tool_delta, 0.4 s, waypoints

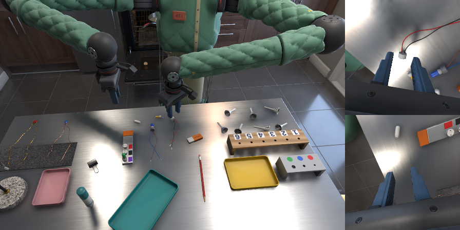R -219 562 618, 0 100 0, 2 0 -100, 28. L -4 655 628, 0 100 0, -73 0 -68, 32. Camera 708, -1 73 68, 100 2 0

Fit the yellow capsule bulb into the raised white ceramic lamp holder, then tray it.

R500500500 L500502543500500496500
